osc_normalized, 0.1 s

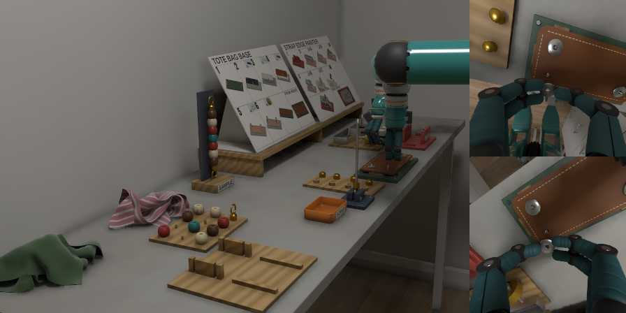R 443 -195 54, -1 1 -100, 58 81 1, 15, tips 0 -18 130, 12 14 131, -12 14 131. L 398 -40 53, -1 0 -100, 3 -100 0, 13, tips 0 17 129, 12 -13 130, -12 -13 130. Base. Camera 273 1489 484, 34 -90 -27, -94 -35 -3

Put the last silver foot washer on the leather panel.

[-0.023, 0.011, -0.025, 0.000, 0.000, 0.000, 1.00, 0.000, 0.000, 0.000, 0.000, 0.000, 0.000, 0.000, 0.000, 0.000, 0.026, 0.006, -0.026, 0.000, 0.000, 0.000, 1.00, 0.000, 0.000, 0.000, 0.000, 0.000, 0.000, 0.000, 0.000, 0.000, 0.000, 0.000, 0.000]
